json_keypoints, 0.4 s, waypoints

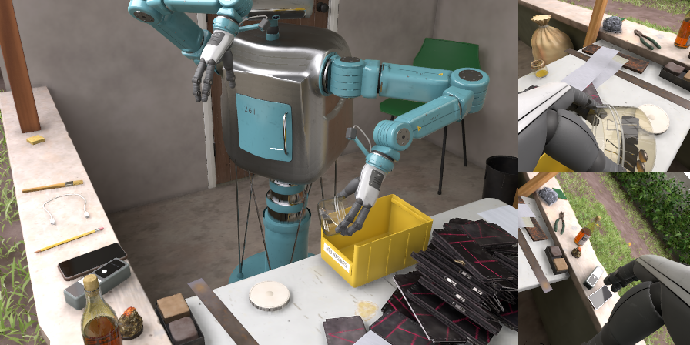R 408 43 419, 0 0 -100, 100 0 0, 96, tips 15 -12 123, 21 106 124, 4 106 125. L 401 382 174, 19 -57 -80, -80 -56 21, 78, tips 15 1 126, 21 -93 126, 4 -92 125. Camera 1339 801 816, -73 -50 -46, -56 83 -1
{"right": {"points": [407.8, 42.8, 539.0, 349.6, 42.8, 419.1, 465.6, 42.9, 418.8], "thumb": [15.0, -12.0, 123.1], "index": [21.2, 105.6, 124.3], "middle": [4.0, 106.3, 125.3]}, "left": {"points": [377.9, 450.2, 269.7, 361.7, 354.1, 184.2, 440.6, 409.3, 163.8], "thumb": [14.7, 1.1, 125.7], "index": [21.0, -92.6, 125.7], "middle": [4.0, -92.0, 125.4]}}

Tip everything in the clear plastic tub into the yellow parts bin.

{"right": {"points": [407.6, 42.6, 539.1, 349.5, 42.6, 419.1, 465.5, 42.5, 419.0]}, "left": {"points": [292.6, 479.3, 255.9, 295.5, 367.8, 195.0, 364.2, 411.5, 175.7], "thumb": [15.3, -13.9, 127.6], "index": [20.2, -79.0, 125.6], "middle": [4.2, -85.1, 124.9]}}
